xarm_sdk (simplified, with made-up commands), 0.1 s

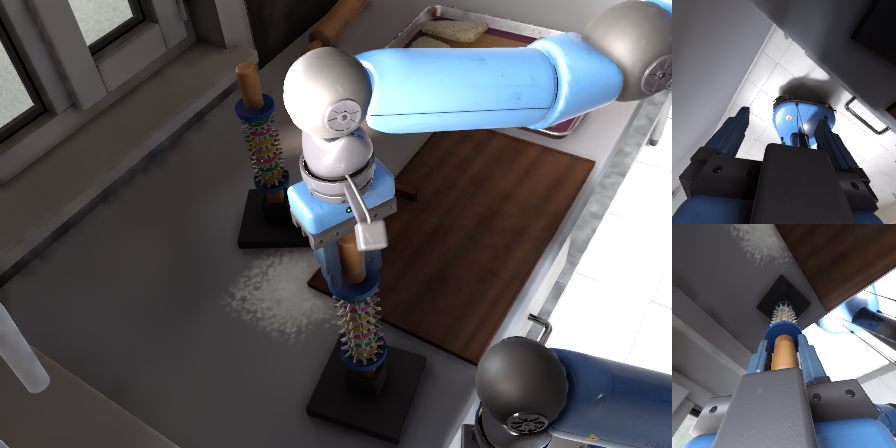R 656 101 266, 0 0 -100, -80 -60 0, 39. L 488 257 82, 0 0 -100, 0 -100 0, 94. Base. Camera 550 561 818, 17 -67 -72, -98 -14 -10
right.set_servo_cartesian([655.8, 101.5, 266.1, 180.0, 0.1, -52.8])
right.set_gripper_position(356)
left.set_servo_cartesian([487.9, 256.8, 81.7, 180.0, 0.0, 0.0])
left.set_gripper_position(850)
base.move(0.0, 0.0, 0.0)

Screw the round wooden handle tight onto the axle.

right.set_servo_cartesian([655.5, 101.7, 266.1, 180.0, 0.1, -25.7])
left.set_servo_cartesian([487.9, 256.7, 81.8, 180.0, 0.0, 0.0])
